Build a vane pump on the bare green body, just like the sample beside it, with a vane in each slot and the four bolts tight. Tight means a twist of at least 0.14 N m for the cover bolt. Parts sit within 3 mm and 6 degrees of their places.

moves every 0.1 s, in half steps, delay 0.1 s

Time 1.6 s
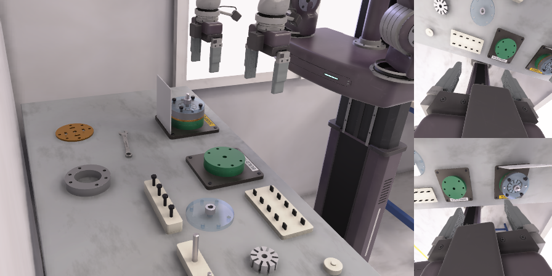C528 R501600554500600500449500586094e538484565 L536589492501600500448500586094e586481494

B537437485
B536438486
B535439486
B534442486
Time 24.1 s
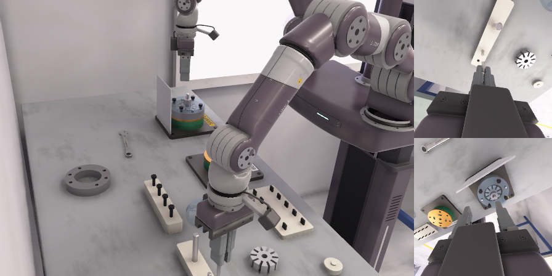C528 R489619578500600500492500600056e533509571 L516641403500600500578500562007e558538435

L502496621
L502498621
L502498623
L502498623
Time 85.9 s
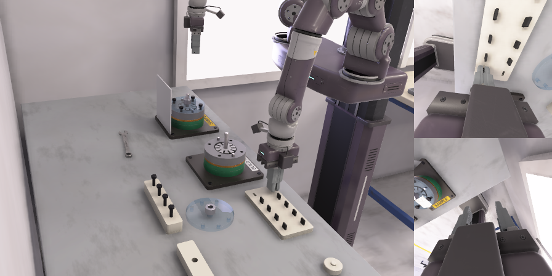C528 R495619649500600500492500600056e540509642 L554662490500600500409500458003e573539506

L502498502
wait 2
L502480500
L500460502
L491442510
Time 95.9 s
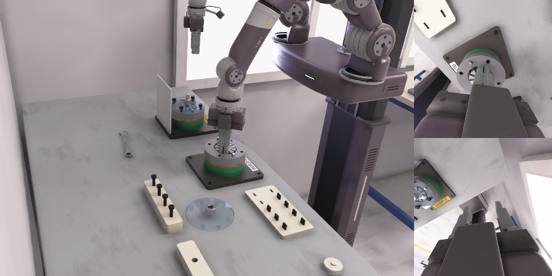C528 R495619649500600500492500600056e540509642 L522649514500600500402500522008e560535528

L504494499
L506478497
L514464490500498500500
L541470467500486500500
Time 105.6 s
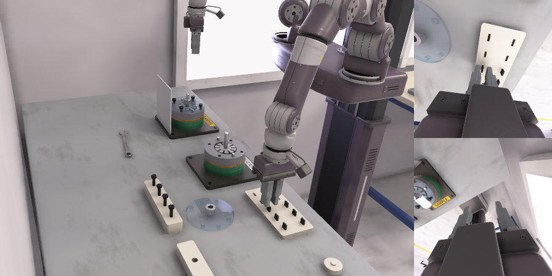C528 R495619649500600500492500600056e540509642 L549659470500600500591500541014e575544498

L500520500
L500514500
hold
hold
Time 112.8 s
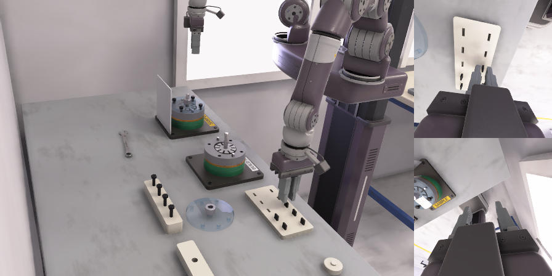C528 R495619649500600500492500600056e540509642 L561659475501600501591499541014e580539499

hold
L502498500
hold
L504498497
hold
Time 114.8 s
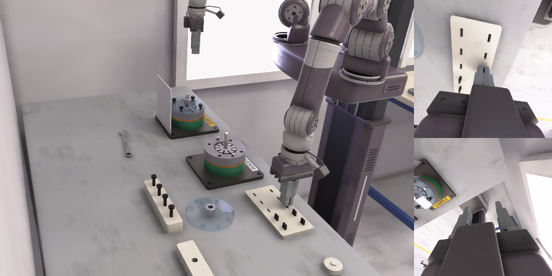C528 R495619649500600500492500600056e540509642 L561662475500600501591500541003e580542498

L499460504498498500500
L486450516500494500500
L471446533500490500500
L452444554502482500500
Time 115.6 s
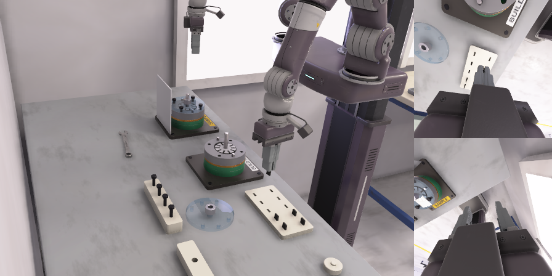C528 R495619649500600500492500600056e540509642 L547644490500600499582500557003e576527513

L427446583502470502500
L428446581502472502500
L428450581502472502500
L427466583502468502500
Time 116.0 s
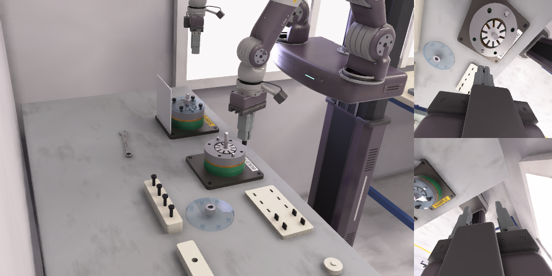C528 R495619649500600500492500600056e540509642 L532632507500600499568501574003e572521527

L432492578502470500500
L454538552502482500500
L478576524502492502500
L495576507
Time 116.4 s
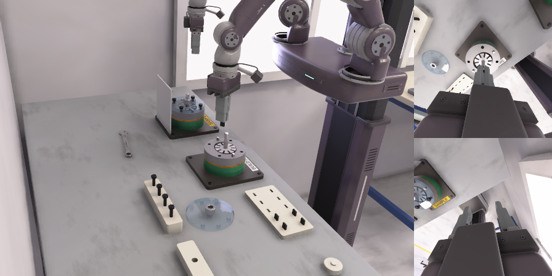C528 R495619650500600500492500600056e540509642 L518631523501600499553500585003e565524535

L502552502
L504528501
hold
hold
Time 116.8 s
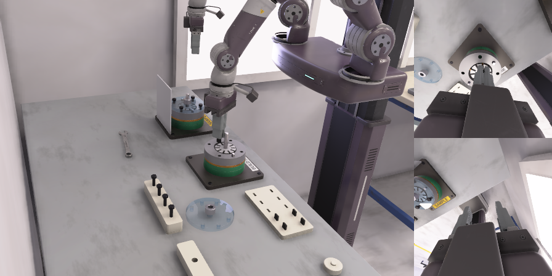C528 R495619649500600500492500600056e540509642 L517643524501600500551500586003e560531534

hold
L502500498
L502504498502502500500
L504506497
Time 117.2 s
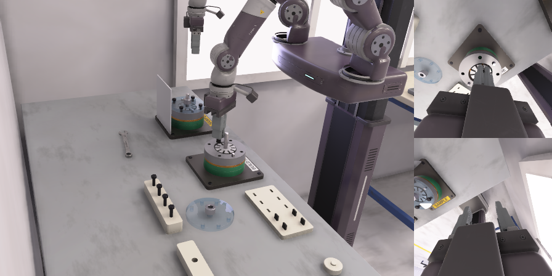C528 R495619650500600500492500600056e540509642 L517644524500600500552500586003e559532534

L504508497
L504510499500500502500
L502510500
L502510500
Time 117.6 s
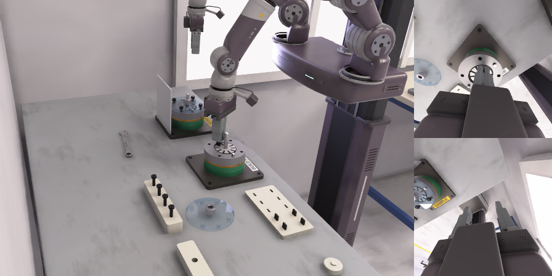C528 R495619650500600500492500600056e540509642 L517646523500600500552500585003e559533534

L504510499
L504510499
L504510499
L504510499
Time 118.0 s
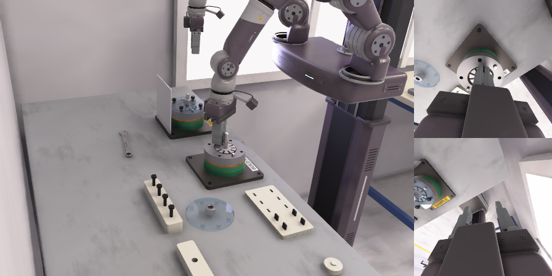C528 R495619650500600500492500600056e540509642 L517648523500600500552500585003e558535533

hold
hold
hold
L502498500500500500511
hold
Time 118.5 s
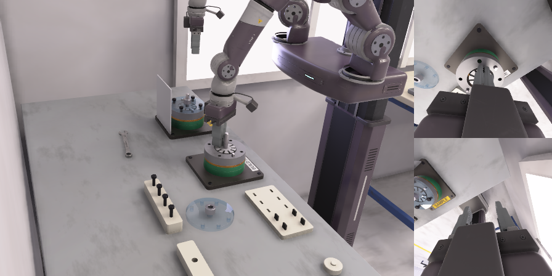C528 R495619650500600500492500600056e540509642 L518650523500600500552500585003e557536533

hold
hold
L502486498
L502468498
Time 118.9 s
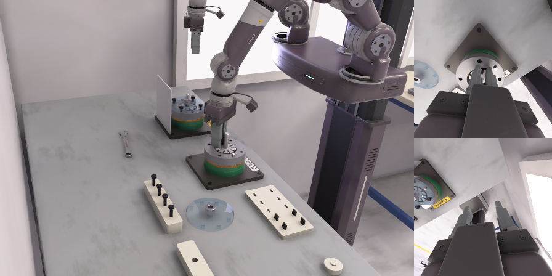C528 R495619650500600500492500600056e540509642 L518649523500600500552500585014e558535533

L504442497
L507416495
L520420472500506500500
L540454437500518498500
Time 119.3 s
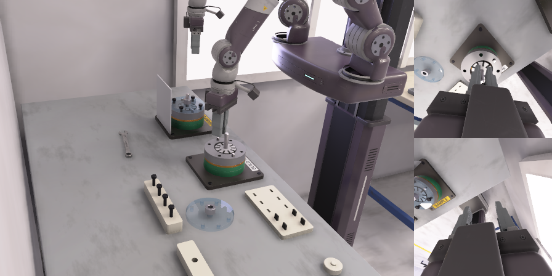C528 R495619650500600500492500600056e540509642 L518638523500600500552500585014e562528534

L554492410500526498500
L557520401500528498500
L559536401500528498500
L561540401498528498500
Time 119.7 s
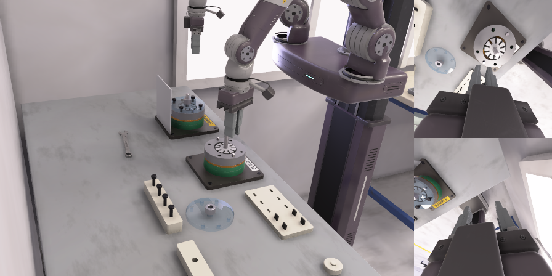C528 R495619650500600500492500600056e540509642 L527634506500600501565500576014e569524525

L563540402498528500500
L561538403498526500500
L561538403498526498500
L559540401498528498500
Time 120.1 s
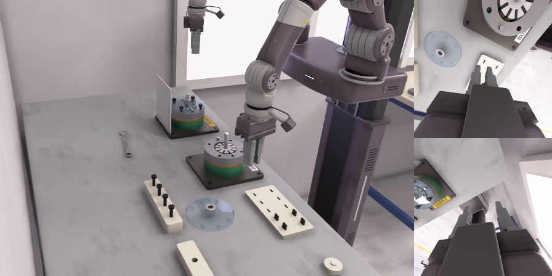C528 R495619649500600500492500600056e540509642 L539643485500600501579499561014e573530511

L556544408498526500500
L551550417496524501500
L539550439496518501500
L521544468
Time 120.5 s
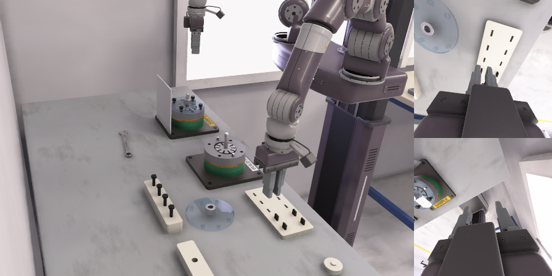C528 R495619649500600500492500600056e540509642 L550652465500600501590499545014e577540498

L510532488
L504514497
hold
hold
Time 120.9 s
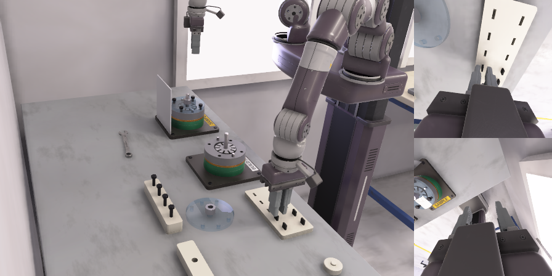C528 R495619649500600500492500600056e540509642 L553659461500600501591500541014e578546494

hold
L500510502500502500500
L499520504
L501514504
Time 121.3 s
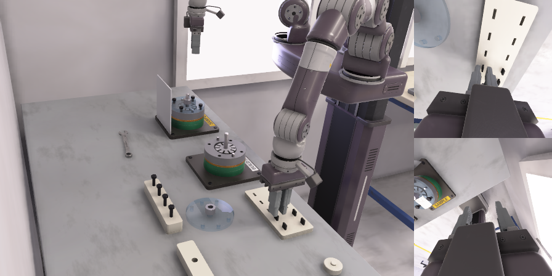C528 R495619649500600500492500600056e540509642 L553660461500600500591500541014e578547494

hold
L502498502
hold
L500498500500500500486
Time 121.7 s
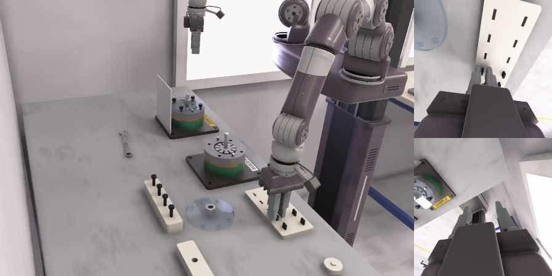C528 R495619649500600500492500600056e540509642 L553662461500600500591500541014e577548493

L500498500
hold
hold
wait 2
L502478502
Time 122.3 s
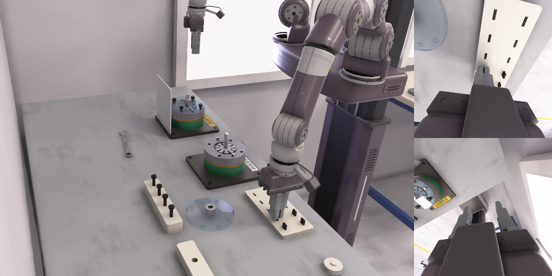C528 R495619649500600500492500600056e540509642 L552662461500600500591500541003e577548493

L501458504500502500500
L492446524500506500500
L480444548500512498500
L468446576502520498500
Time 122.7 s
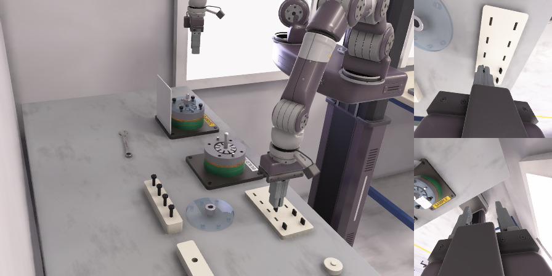C528 R495619649500600500492500600056e540509642 L551654464500600500593500538003e578542496

L459446598502528500500
L455448607502532500500
L455448607502532500500
L455446609502530500500
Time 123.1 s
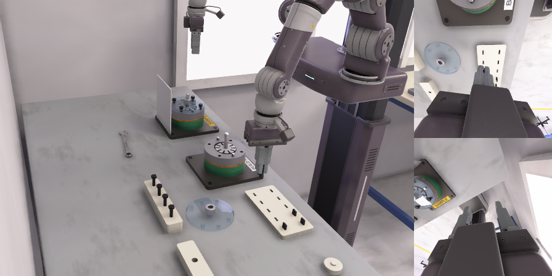C528 R495619649500600500492500600056e540509642 L542642485501600499598499518003e575530510

L455446609502530500500
L455448609504532499500
L455450609504532499500
L453462609502532502500
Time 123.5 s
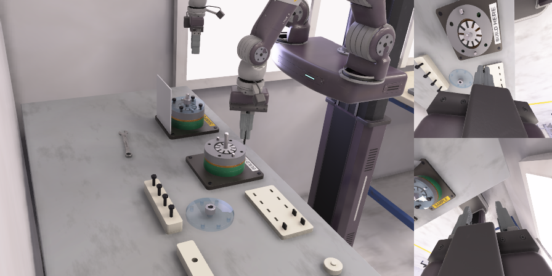C528 R495619649500600500492500600056e540509642 L533631508501600499600499495003e573521526

L456486603502532502500
L469534572504522499500
L485578535
L496582513502502502500
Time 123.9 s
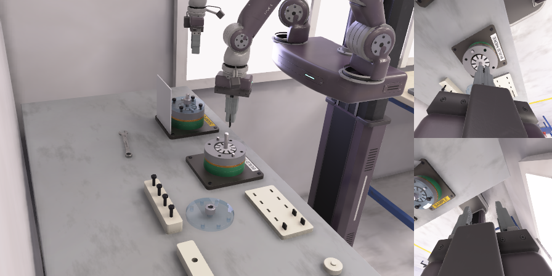C528 R495619650500600500492500600056e540509642 L525633526501600500597499477003e569520536

L500558502
L504528501
hold
hold
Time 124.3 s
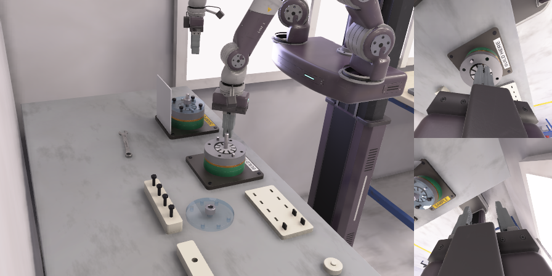C528 R495619649500600500492500600056e540509642 L524643527501600500597499477003e563528536

hold
L502500498
L501504496
L504508497
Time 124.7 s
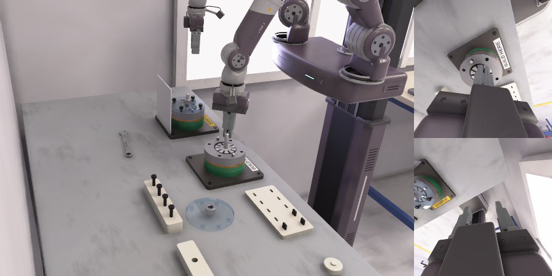C528 R495619650500600500492500600056e540509642 L524644527501600500597499477003e563529536

L504510497
L504510499
L502510500
L502510500
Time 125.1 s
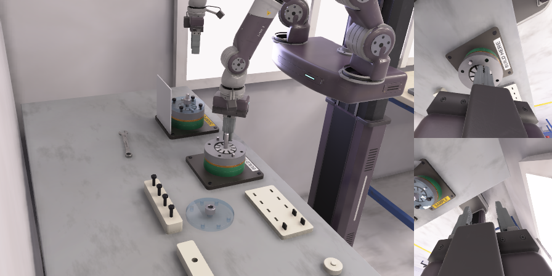C528 R495619650500600500492500600056e540509642 L525646526501600500597499477003e562530535

L502510498
L502510498
L502510498
L504510499
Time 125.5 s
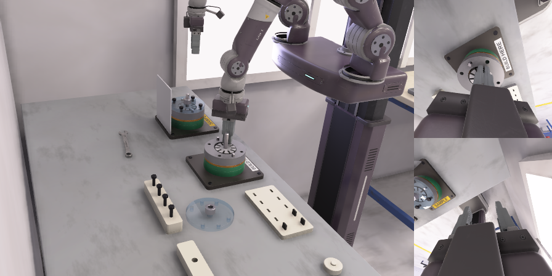C528 R495619650500600500492500600056e540509642 L524649526501600500597499477003e561532535

hold
L502500500
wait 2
L502500500500500500511
hold
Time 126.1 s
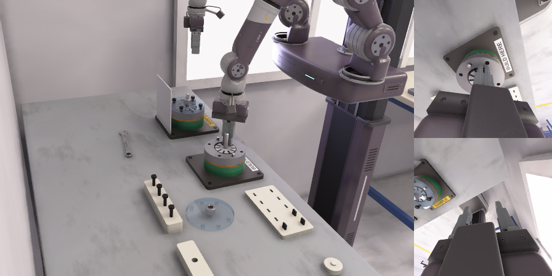C528 R495619650500600500492500600056e540509642 L525650526501600500597499477005e560533535

hold
hold
L502488500
L502468500
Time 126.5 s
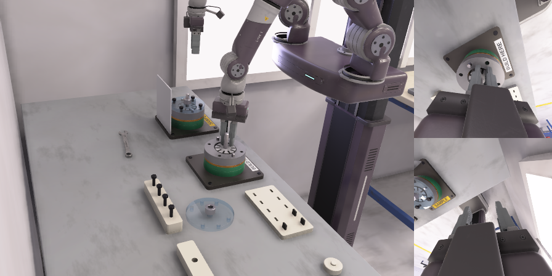C528 R495619650500600500492500600056e540509642 L525650526501600500597499477014e560533535

L504440497
L507416493
L522420472500492500500
L544454438500480500500
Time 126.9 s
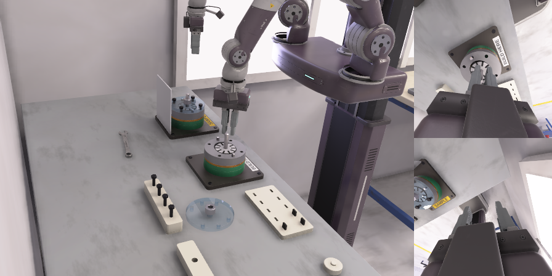C528 R495619650500600500492500600056e540509642 L525636525500600500597500478014e568522535

L559492415500472500500
L566520406500470498500
L567534404500470498500
L568538406500470500500
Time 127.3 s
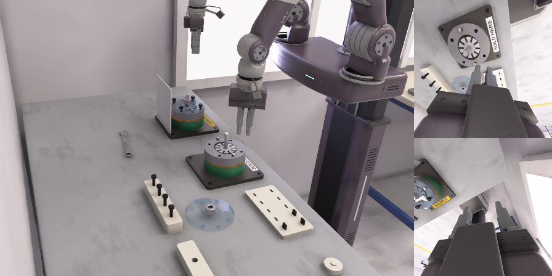C528 R495619650500600500492500600056e540509642 L535634510500600500600500495014e573521527

L570540405498470500500
L570540405498470498500
L568538406498470498500
L568538406498470498500
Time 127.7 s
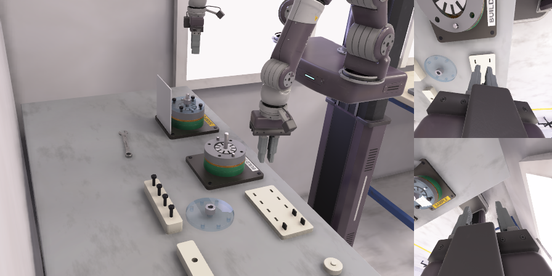C528 R495619649500600500492500600056e540509642 L549643490500600501599500517014e577526513

L564542410498470500500
L558548422498474500500
L545550442498480498500
L525546467
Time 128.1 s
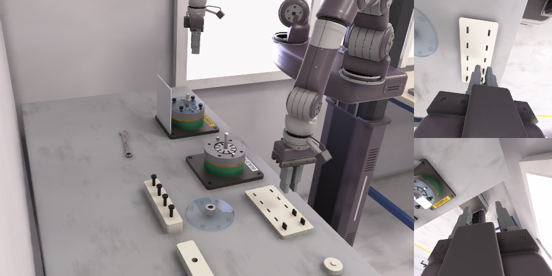C528 R495619649500600500492500600056e540509642 L562652471500600502593500537014e583535499

L508532489
L504514497
hold
hold
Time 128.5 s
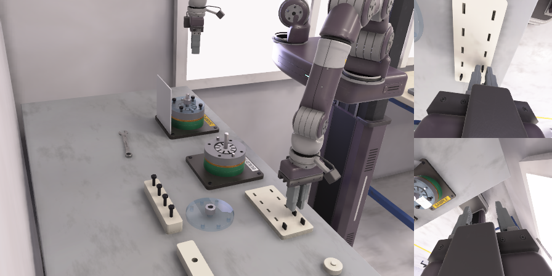C528 R495619649500600500492500600056e540509642 L564659466501600501591499541014e583541494

hold
L500510500498500502500
L500518502
L500514502
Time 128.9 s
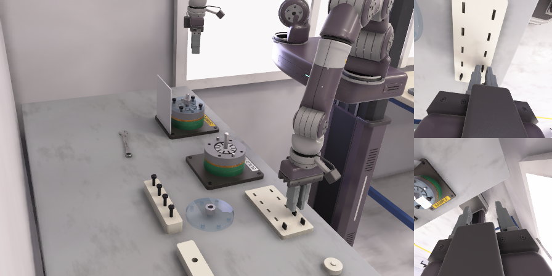C528 R495619649500600500492500600056e540509642 L565660466500600500591500541014e583542494

hold
hold
L502498502500500500486
L502498502
